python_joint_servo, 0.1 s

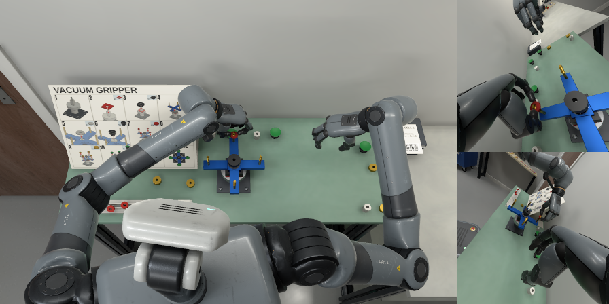R joints -21 52 40 120 97 -98 -52, 359 -453 212, 0 0 -100, 50 87 0, 46, tips 17 15 123, 26 78 125, 6 78 125, -13 40 66. L joints 58 11 -58 86 63 -64 -10, 498 -208 153, -1 0 -100, -9 100 0, 8, tips 18 -29 108, 25 -61 109, 6 -45 63, -14 -43 57. Torso joints 749. Camera -39 -46 1141, 43 -12 -89, -25 -97 0
right.servo_j([-0.365, 0.900, 0.698, 2.099, 1.684, -1.703, -0.908])
right.gripper.move(0.046)
right.move_thumb(0.017, 0.015, 0.123)
right.move_index(0.026, 0.078, 0.125)
right.move_middle(0.006, 0.078, 0.125)
right.move_ring(-0.013, 0.040, 0.066)
left.servo_j([1.021, 0.187, -1.018, 1.506, 1.103, -1.125, -0.174])
left.gripper.move(0.008)
left.move_thumb(0.018, -0.029, 0.108)
left.move_index(0.025, -0.061, 0.109)
left.move_middle(0.006, -0.045, 0.063)
left.move_ring(-0.014, -0.043, 0.057)
torso.move(0.749)

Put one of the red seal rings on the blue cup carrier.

right.move_index(0.027, 0.078, 0.125)
left.servo_j([0.995, 0.176, -1.041, 1.474, 1.087, -1.090, -0.198])
left.gripper.move(0.000)
left.move_thumb(0.019, -0.034, 0.106)
left.move_index(0.024, -0.057, 0.107)
